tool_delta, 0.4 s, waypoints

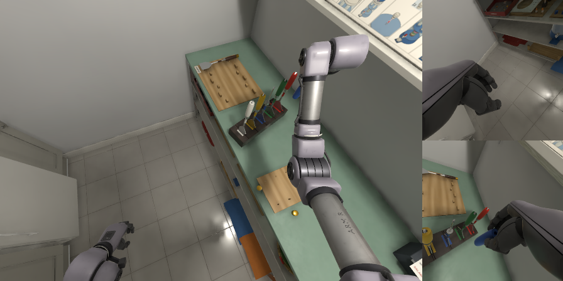R 356 461 468, 0 100 -1, 40 1 92, 18, tips 15 30 124, 22 62 125, 5 63 126, -12 42 56, -28 40 51. L -339 779 -64, 3 98 -21, 7 -21 -98, 26, tips 15 -26 124, 22 -68 126, 5 -68 126, -11 -40 66, -27 -38 59. Base. Camera 851, 0 90 44, 100 0 0

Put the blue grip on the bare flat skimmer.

R596530473499500468486t502517495i499492498m500489495r500500500l500500500 L500500500500500500501t500500500i500500500m500500500r500500500l500500499 B500500500
